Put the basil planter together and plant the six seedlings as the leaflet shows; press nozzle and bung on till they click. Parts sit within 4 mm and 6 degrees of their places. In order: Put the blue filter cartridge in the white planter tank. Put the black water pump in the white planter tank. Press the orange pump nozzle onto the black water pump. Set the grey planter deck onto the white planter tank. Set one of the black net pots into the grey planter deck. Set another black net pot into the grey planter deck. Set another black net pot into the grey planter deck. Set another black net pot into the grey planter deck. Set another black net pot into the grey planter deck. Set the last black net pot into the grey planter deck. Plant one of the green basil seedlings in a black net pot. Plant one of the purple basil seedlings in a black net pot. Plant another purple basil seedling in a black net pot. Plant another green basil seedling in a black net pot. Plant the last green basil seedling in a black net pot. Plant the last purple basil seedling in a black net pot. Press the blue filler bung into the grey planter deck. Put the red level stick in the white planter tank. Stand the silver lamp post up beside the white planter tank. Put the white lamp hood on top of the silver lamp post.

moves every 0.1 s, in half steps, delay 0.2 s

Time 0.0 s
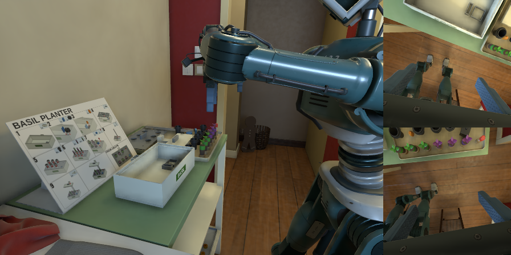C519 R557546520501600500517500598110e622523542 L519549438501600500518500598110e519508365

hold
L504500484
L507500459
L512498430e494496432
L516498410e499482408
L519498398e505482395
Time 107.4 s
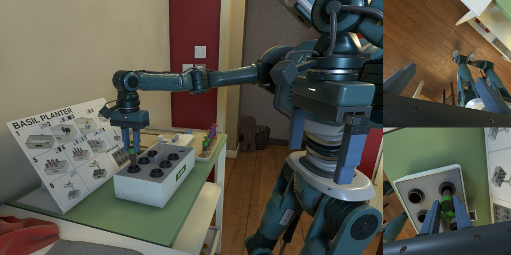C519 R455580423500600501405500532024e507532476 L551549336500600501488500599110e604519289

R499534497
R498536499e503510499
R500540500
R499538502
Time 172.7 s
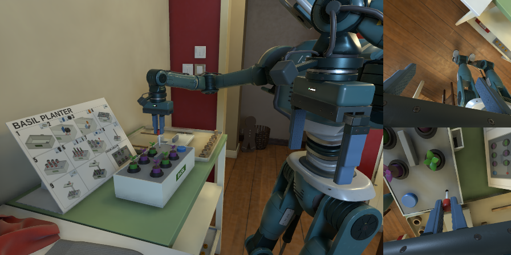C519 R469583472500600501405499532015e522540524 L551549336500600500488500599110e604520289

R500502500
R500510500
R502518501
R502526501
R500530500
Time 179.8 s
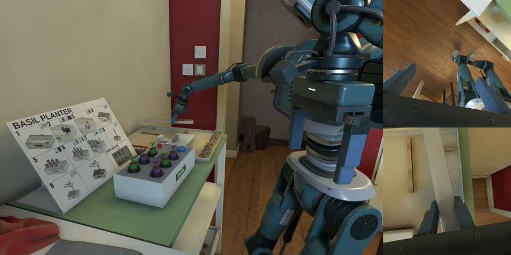C519 R474601579462591518513486598029e565529555 L551549336500600500488500599110e604519289

R490452457526472493500
R490456453527474491500
R489458450526474493500
R489462445526472493500
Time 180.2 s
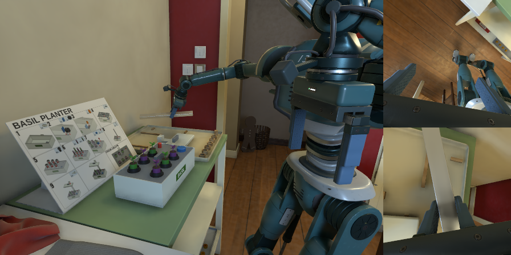C519 R473590571462588528491466594029e567526556 L551549336500600500488500599110e604519289

R488466443524472492500
R486468442525472490500
R488470443527474491500
R487472440526474493500e479510494
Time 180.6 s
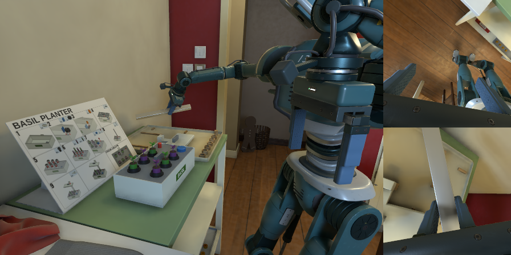C519 R470582559461584537471450582029e566526556 L551549336500600500488500599110e604519289

R487474440526472493500e473508491
R486474439526472493500e470510489
R487476440525474490500
R486476437525474490500
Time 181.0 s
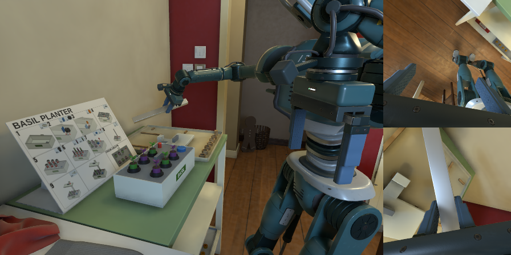C519 R468575545456577546451437560029e559529553 L551549336500600500488500599110e604519289

R486478437526472493500
R486478437526472493500
R486476437526472493500
R485476437527472491500
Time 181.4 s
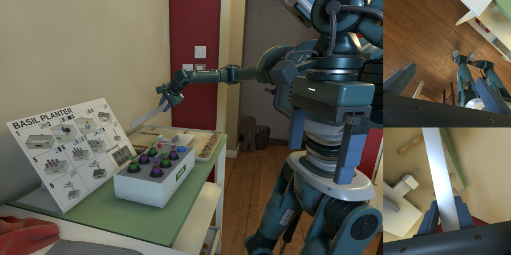C519 R465571534452572550438431538029e553532551 L551549336500600500488500599110e604519289

R485476437527472491500
R486476437526474493500
R486476437524474492500
R486476435524472492500
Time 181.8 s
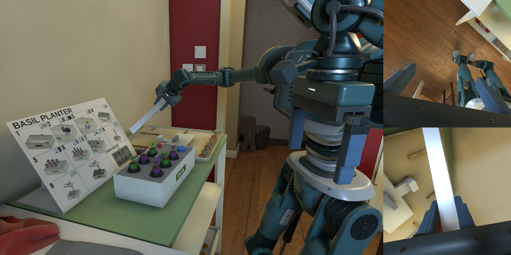C519 R462565519445564554428431507029e543536545 L551549336500600500488500599110e604519289

R486476435526472493500
R487476436526472493500
R486476435527472491500
R486476435526472493500
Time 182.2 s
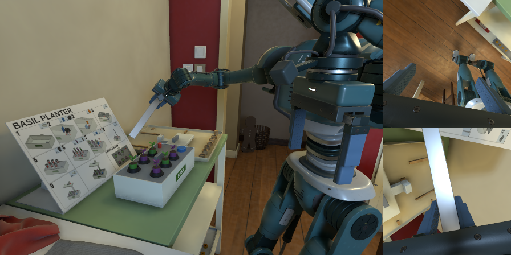C519 R459560506438558553425436483029e537536540 L551549336500600500488500599110e604519289

R486476435526474493500
R487478436524474492500
R486478435524472492500e466482465
R486478435526472493500
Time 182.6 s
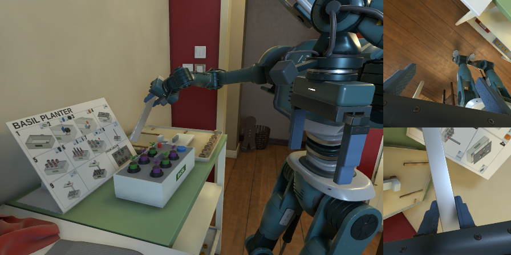C519 R456555492431551551428447456029e528536533 L551549336500600500488500599110e604519289

R486478435527472491500
R486480435527472491500
R486480433526472493500
R487482431524472492500
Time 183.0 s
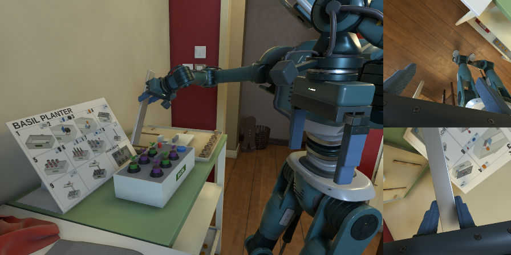C519 R453551479424547546436462433029e521533525 L551549336500600500488500599110e604520289

R487486431524472492500
R485490430526472493500
R485496430526472493500
R487504436524474492500
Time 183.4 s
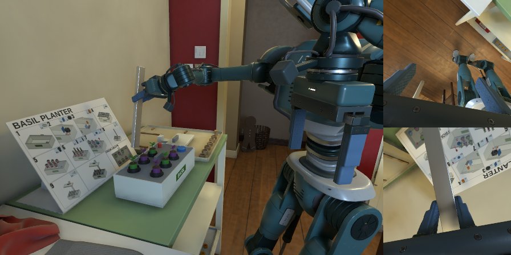C519 R451548464418543538450480415029e516530517 L551549336500600500488500599110e604520289

R492514454519478494500
R495522473515484496500
R499516488508490497500
hold
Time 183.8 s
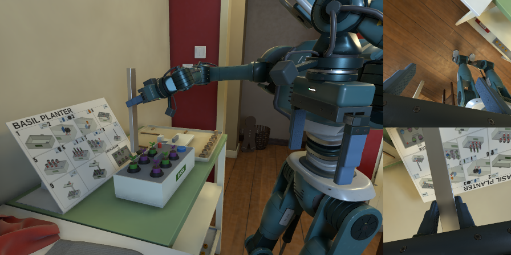C519 R448549452414542530465498406029e512528509 L551549336500600500488500599110e604520289

hold
hold
hold
R500502500500502500500
R500506500
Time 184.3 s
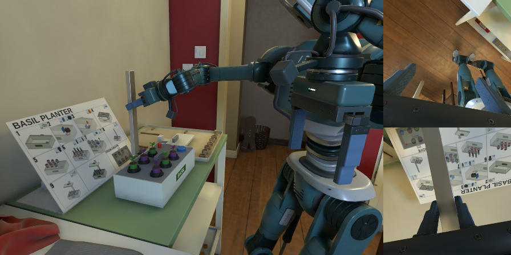C519 R448551451414542529468500405029e512528509 L551549336500600501488500599110e604520289

R500514500501502498500
R502520501
R502526501
R500526500
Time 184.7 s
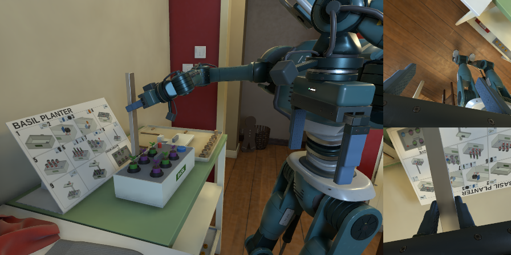C519 R448553451415543530467501406029e512529508 L551549336500600501488500599110e604520289

R500522500500500500500
hold
hold
hold
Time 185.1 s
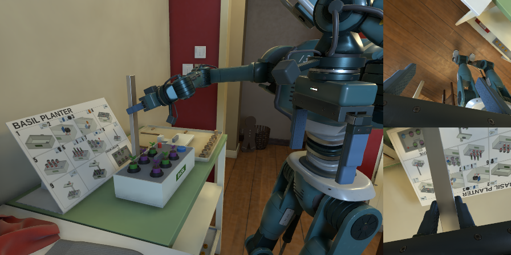C519 R449554451414541531467500406030e512530508 L552549336500600501488499599110e604519289

R499510502
R499498502
R499488502
R500478500
R501482498
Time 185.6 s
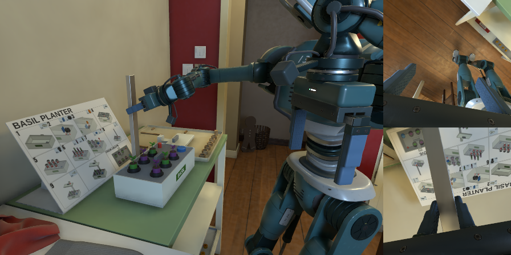C519 R448554451414541530467500406029e512530508 L551549336500600501488500599110e604520289

hold
hold
hold
R500502500501500503500
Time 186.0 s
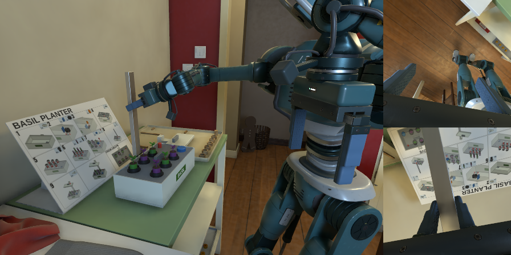C519 R448552451415542530467500406029e512529508 L551549336500600501488500599110e604520289

R500508500500500504500
R500514500
R499516502
R499520502
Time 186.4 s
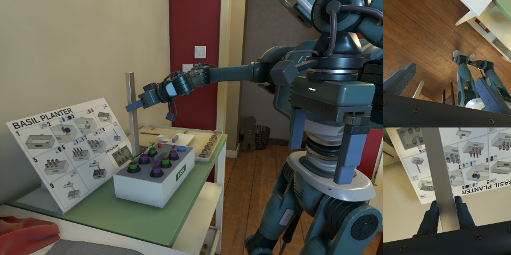C519 R448552451414541530467500406029e512529508 L551549336500600501488500599110e604520289

R500524500
R501518498
hold
hold
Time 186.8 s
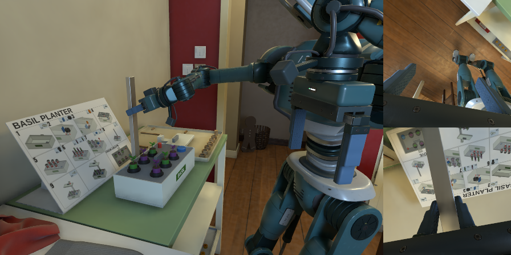C519 R448557452414541530467500406029e512531508 L551549336500600500488500599110e604520289

hold
hold
R500518500
R500538500e501510498
R501550498
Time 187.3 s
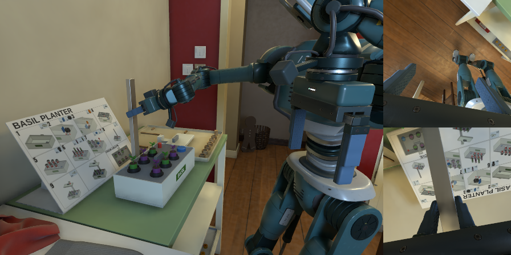C519 R448557452414541530467500406029e512532508 L551549336500600500488500599110e604520289

R501548498
R501542498
R500534500
R500518500
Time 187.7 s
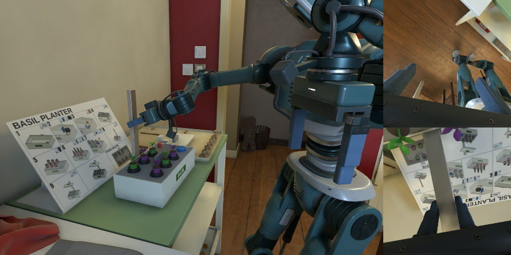C519 R448568452414541530467500406029e513535508 L551549336500600500488500599110e604520289

hold
R501502498
hold
R500502500500500500515
hold
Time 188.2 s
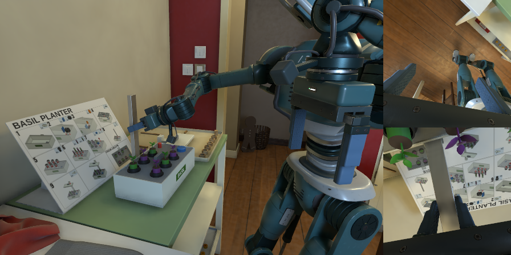C519 R448571452414540530467500406029e513537507 L551549336500600500488500599110e604520289

hold
hold
hold
hold
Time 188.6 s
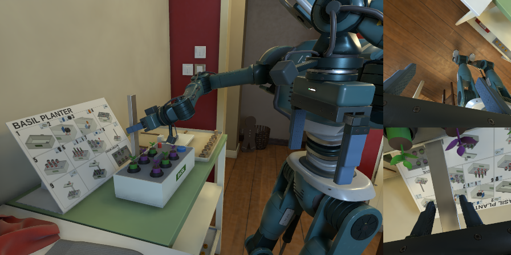C519 R448571451414540530467500406044e513537507 L551549336500600501488500599110e604520289

hold
R520488492
R540476486498502499500
R552472490493508496500
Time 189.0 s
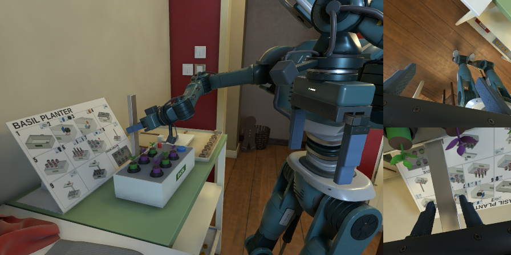C519 R448571451414540531467500406044e513537507 L551549336500600501488500599110e604520289

R554478504486516493500
R549490527480522490500
R543502548479526489484
R534512562479528489500
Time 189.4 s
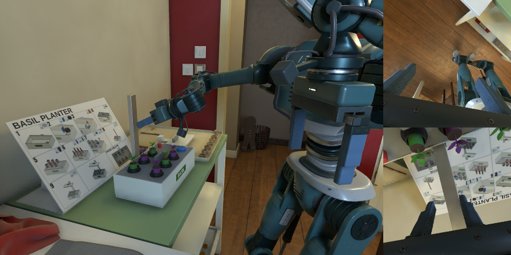C519 R460566451418546534460494409044e513537507 L551549336500600501488500599110e604520289

R529518563477528488500
R524522563478528487500
R522522564478528487500
R517522564479528489500
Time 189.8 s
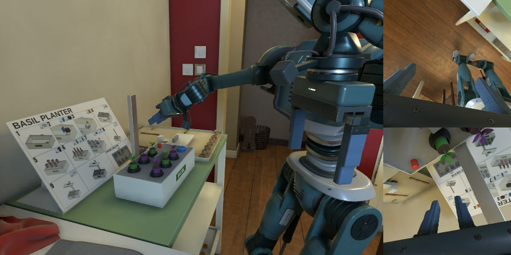C519 R467568464430559540442484420028e517540515 L551549336500600501488499599110e604520289

R516524562479528489500
R518526563477528488500
R516524562477526488500
R515524563477526488500
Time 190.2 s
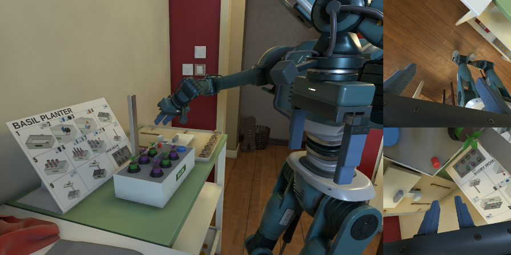C519 R471573477444571542425478437028e523542524 L551549336500600501488499599110e604520289

R514524561478528487500
R514526561478528487500
R513526560479528489500e539488539
R514526561479526489500
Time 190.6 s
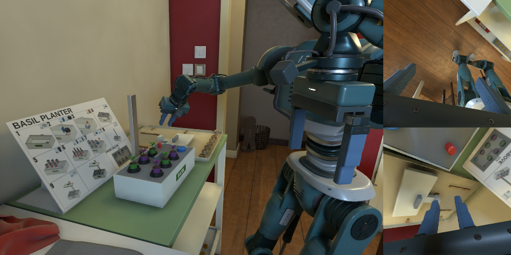C519 R474579490460583539412477458028e531542533 L551549336500600501488499599110e604520289

R515524559477526488500
R514526558477528488500
R512528557477528488500
R513530555477526488500
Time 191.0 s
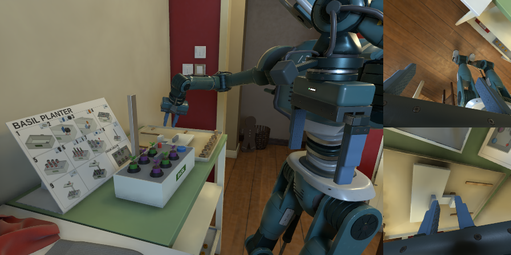C519 R477584503474592531404480481028e540540542 L551549336500600501488499599110e604519289

R514530556477526488500
R514532554479526489500
R512534553479528489500
R512540548479526489500
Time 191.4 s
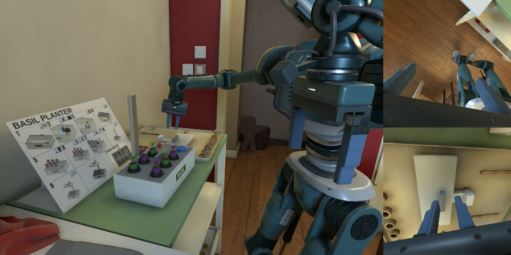C519 R480591515488598518401487503028e548538547 L551549336500600501488499599110e604519289

R510542543479526489500
R508538529482520491500
R505532513486514493500
R503518504493508496500
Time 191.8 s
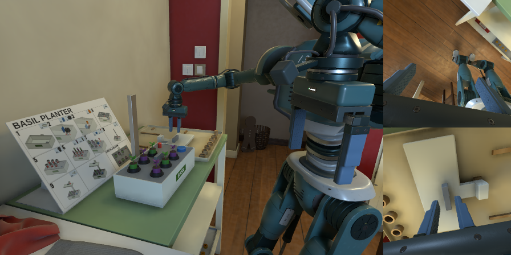C519 R482600525499600502403498525028e553538550 L551549336500600501488500599110e604519289

R502506501
hold
R500500500
R500504500
R498516499
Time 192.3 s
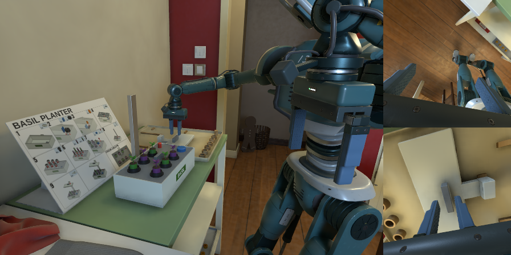C519 R482603526500600499404501529028e553538550 L551549336500600501488500599110e604519289

R497530501
R499536502
R500534500
R500520500502500501500
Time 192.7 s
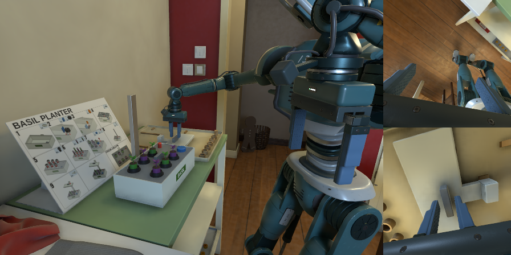C519 R482607526501600499404501529028e552540549 L551549336500600501488500599110e604519289

hold
hold
hold
R500500500500500500472
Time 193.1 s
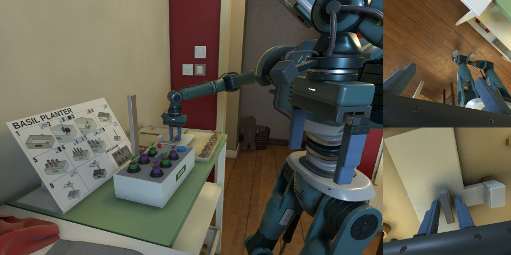C519 R482611526500600500404500529028e552541549 L551549336500600501488500599110e604519289

hold
hold
hold
hold
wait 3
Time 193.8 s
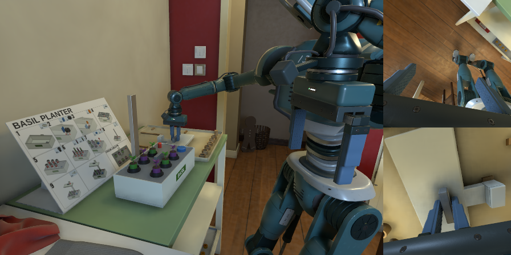C519 R482611526500600500404500529014e552541549 L551549336500600501488500599110e604519289

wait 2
R500474500
R499444497
R499416488
R502402479
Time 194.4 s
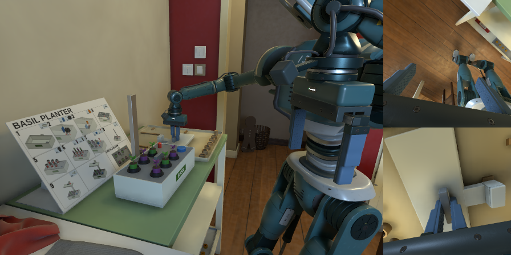C519 R482609526500600500404500528014e552540549 L551549336500600500488500599110e604519289

R502398465500502500500
R503404453
R504410437e474488489
R504418428498500499500e469488487
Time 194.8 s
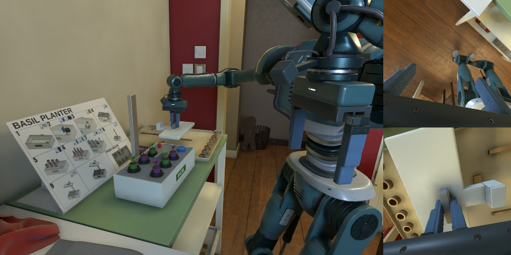C519 R482590522500600500404500529014e552536550 L551549336500600500488500599110e604519289

R505426422e461492480
R505432418498502499500
R502432414e445488466
R499434412e445468466
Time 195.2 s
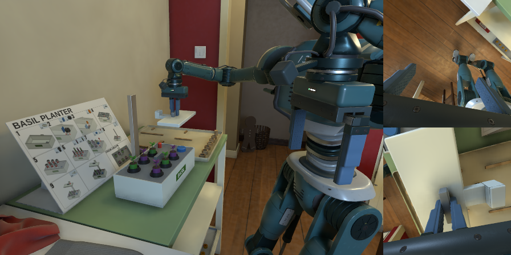C519 R483572507500600500404500530014e545534547 L551549336500600500488500599110e604520289

R493436414e444448463
R491436415e446442460
R486434415e448436452 Le502500501
R484434416e452428447
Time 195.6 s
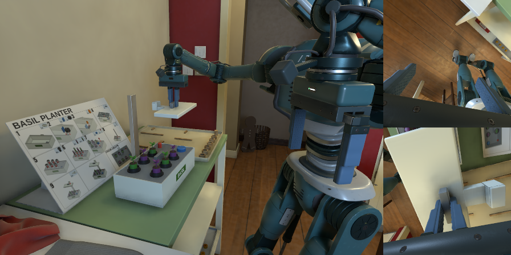C519 R483558489500600500405500530014e534528539 L551549336500600500488500599110e604519289

R478434418500502500500e456424440
R472434417e463418435
R469434418e468420429
R468438420e474428422
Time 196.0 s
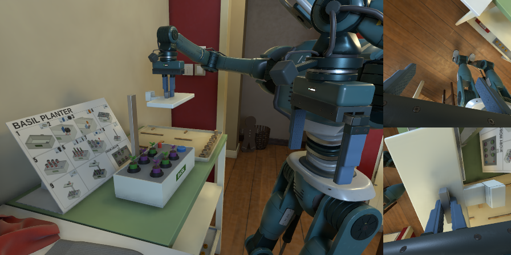C519 R479542469500600501405500531014e521508524 L551549336500600500488500599110e604519289

R466444416e476440414
R465458418499502502500e475460412
R472488435e481484435
R484516461
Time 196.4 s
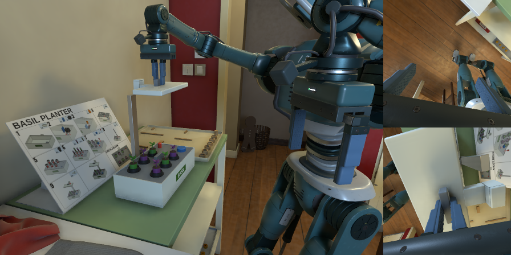C519 R473531454500600501405500532014e517497510 L551549336500600500488500599110e604519289

R493520483
hold
hold
hold
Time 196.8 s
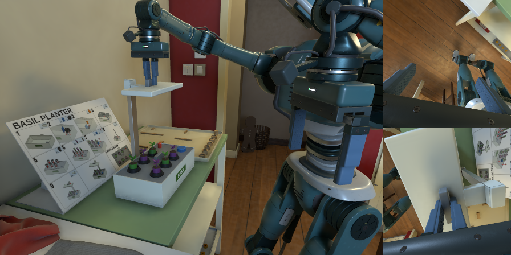C519 R469531444500600501405499533014e514496501 L551549336500600500488500599110e604519289

hold
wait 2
R501498503
hold
hold
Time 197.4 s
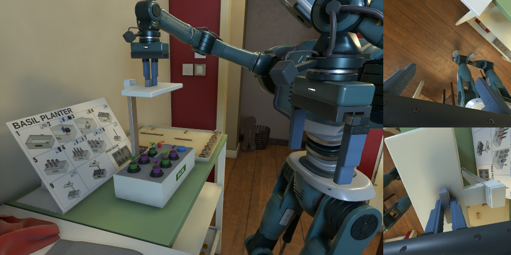C519 R469531444499600501405499533014e514496501 L551549336500600501488500599110e604519289

hold
R502502501
R503506504502502501500
R503514504
R501520503
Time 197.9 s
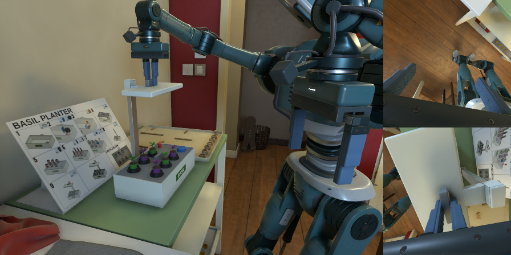C519 R469531444499600501405499533014e514496501 L551549336500600501488500599110e604519289

R500522500
R500518500
R500520500
R500520500
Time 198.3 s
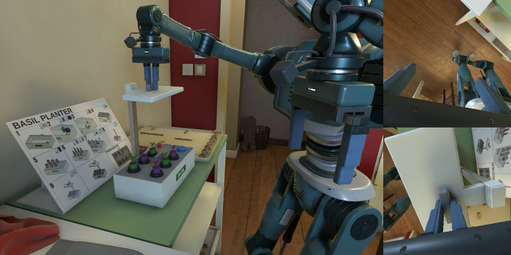C519 R469535445499600501406499533014e514498503 L551549336500600501488500599110e604519289

R500514500
hold
hold
hold
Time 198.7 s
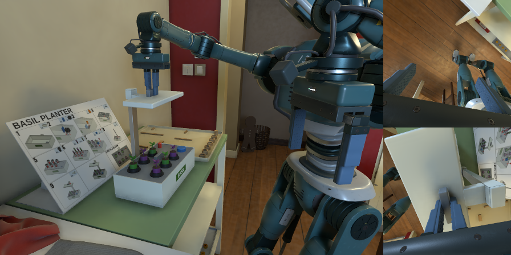C519 R469539445499600501406499533014e513500503 L551549336500600500488500599110e604519289

R500508500
R500516500
R500518500
R500512500
hold
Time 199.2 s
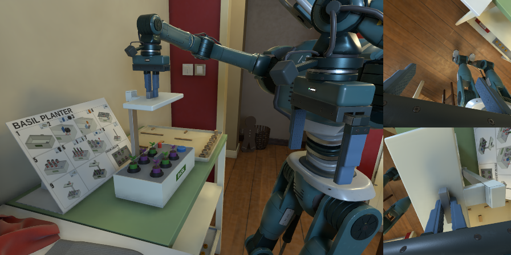C519 R469541445499600501406499533014e513501504 L551549336500600501488500599110e604519289

hold
hold
R502500501500500500511
hold
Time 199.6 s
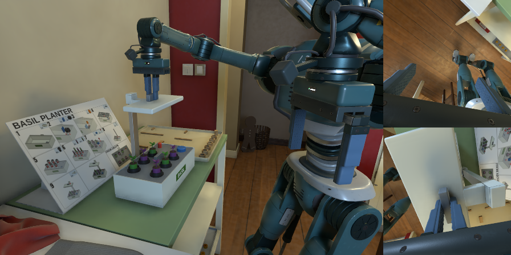C519 R469543445499600501406499533014e513502504 L551549336500600501488500599110e604519289

R500500500
hold
hold
hold
R500476500
